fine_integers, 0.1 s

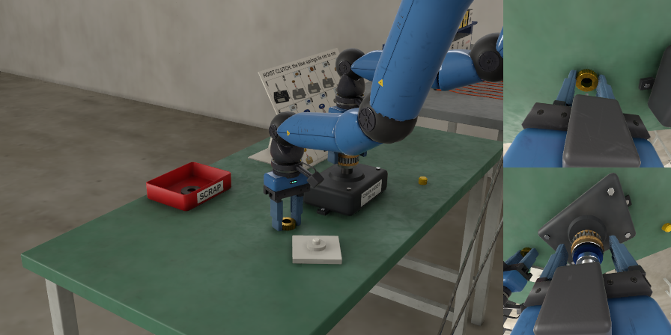R 561 1 116, 0 0 -100, 1 -100 0, 80. L 508 216 13, 0 0 -100, 0 -100 0, 40. Base. Camera -528 917 650, 80 -47 -37, -51 -86 -1
56145,94,11610,31409,107,7,8047,50776,21612,1308,31393,-71,24,4047,0,0,0

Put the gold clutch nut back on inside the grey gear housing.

56070,120,11775,31405,109,6,8047,50698,21636,1373,31403,-72,19,82,7,6,1
